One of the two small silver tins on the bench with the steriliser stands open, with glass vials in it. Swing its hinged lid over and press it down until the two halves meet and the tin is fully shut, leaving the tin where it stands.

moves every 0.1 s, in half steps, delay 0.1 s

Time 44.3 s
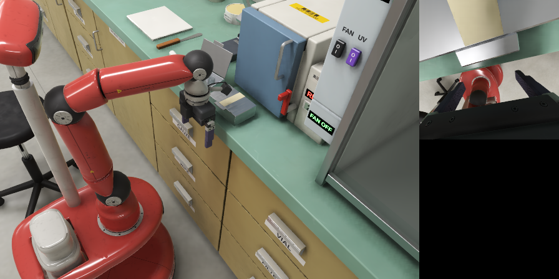C546 R495676428500600500558500418110e412641415

hold
R500484500503504497500
R499460502509510493500
R499434508515518488500
R502414518518528485500
R505406529522538486500
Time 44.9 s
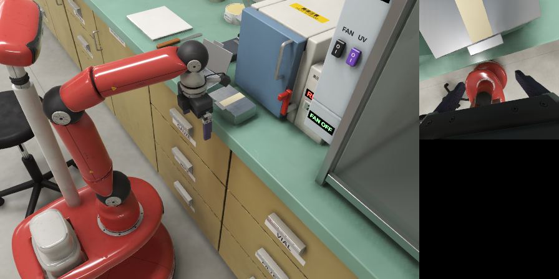C546 R495665429507599507549503413110e411641415

R505408540523542489500
R506414551524546491500
R506422561523548495500
R508432568523550500500
R510442574522550503500
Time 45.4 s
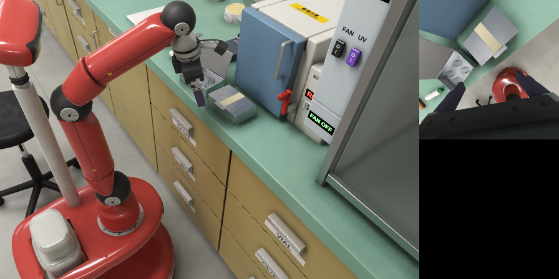C546 R496642442521595521511519402110e416640417

R510454574521550505500
R510464574521552507500
R508470573520552509500
R508478568519550511500
R509488560517546512500
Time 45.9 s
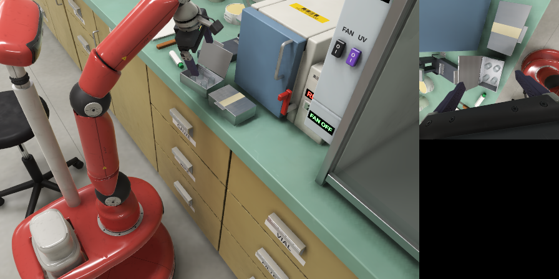C546 R498631462527592527464536414110e427640421

R506494549515542512500
R505498535511534510500
R502498524508526507500
R502500511505514504500
R501500503
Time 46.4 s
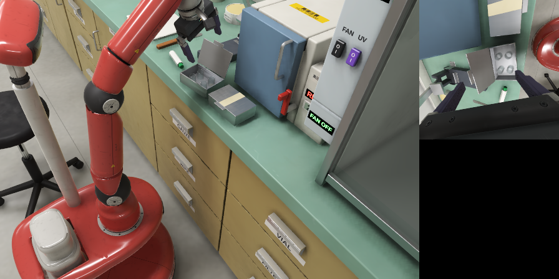C546 R500630473528592527436539434110e434640424

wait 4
R499498496
R500496494
hold
hold
R501502498
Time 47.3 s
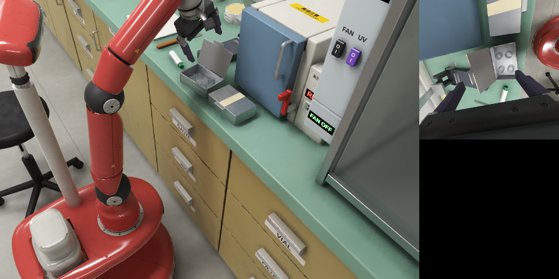C546 R500630473528592528435539434110e435640425

R506510500
R510520501500502500500
R511526504
R511528506
R510528508
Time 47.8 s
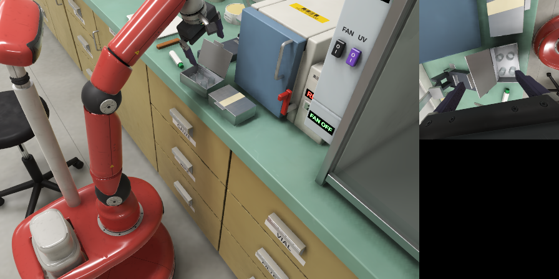C546 R502634474528592527435539435110e433640424

R506526506
R502516501
R496504494
R486496485
R477490475
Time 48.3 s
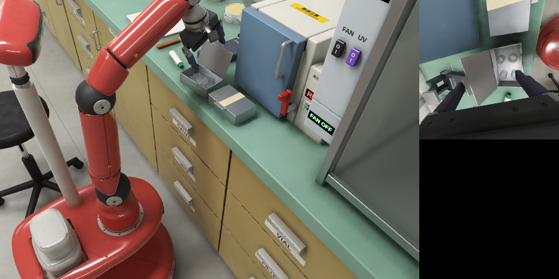C546 R503639475528592527435539435110e429640423

R468488463
R462492457499500502500
R457504453497500503500
R455516453494500506500
R458530458492500510500
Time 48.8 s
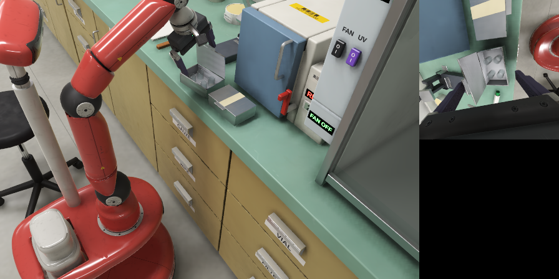C546 R494638466527593527435538434110e420640420

R468540463490500511500
R478544473490500511500
R485542482490500511500
R493538491491500507500
R498534495494500506500
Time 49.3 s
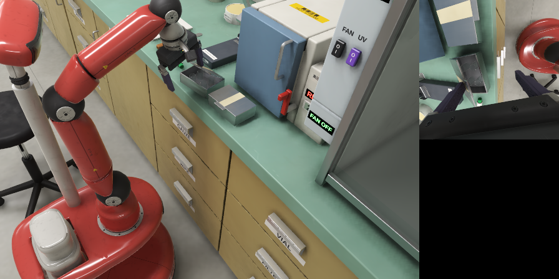C546 R486648458518597519432526432110e410641417

R499530496496500505500
R501524496497500503500
R501518498
R500516500
R501512498
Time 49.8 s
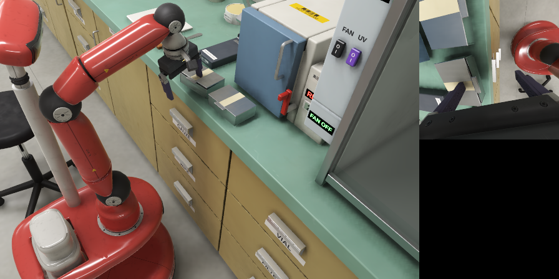C546 R485656458515598515431521431110e408641417

R501510498
R501510498
hold
hold
R501494498
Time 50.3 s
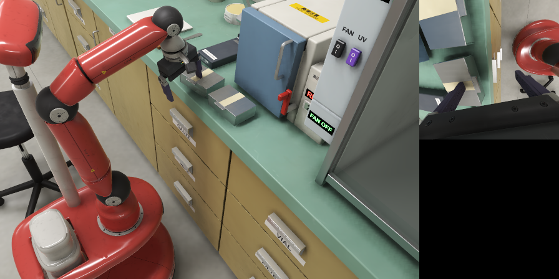C546 R485657458517597516431523431110e407642416

R499476497
R494454492503500499500
R488442485506500494500
R479442476510500489500
R475448470512500489500
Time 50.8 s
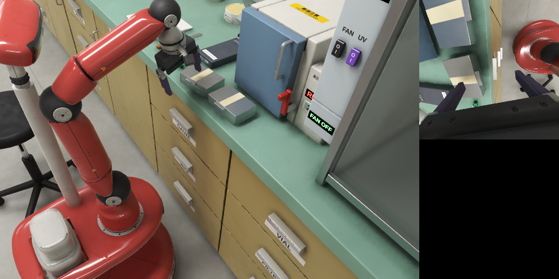C546 R484648456518597518432525432110e409641417

R474462472512500491500
R482478479507500492500e473506499
R491490488
hold
hold
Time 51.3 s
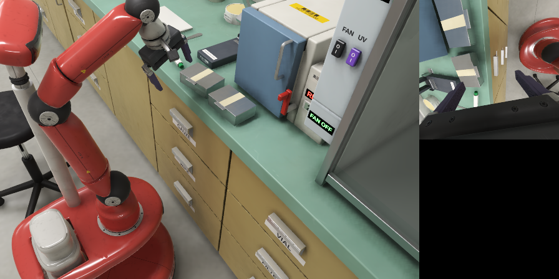C546 R478640451526593525434536434110e402643415

R503500499
hold
hold
R504500501
hold
hold
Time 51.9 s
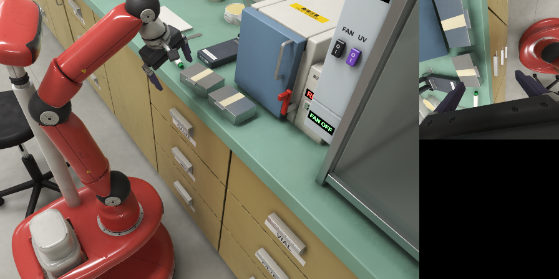C546 R479640451526593525434536434110e402643416

R501500498
hold
hold
hold
hold
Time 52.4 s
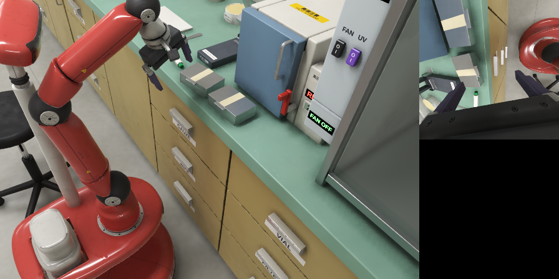C546 R479640451526593525434536434110e402643416

hold
hold
hold
hold
hold
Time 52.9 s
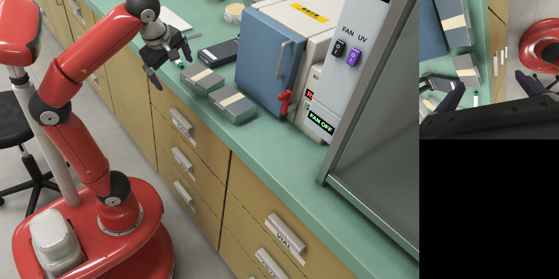C546 R479640451526593525434536434110e402643415

done
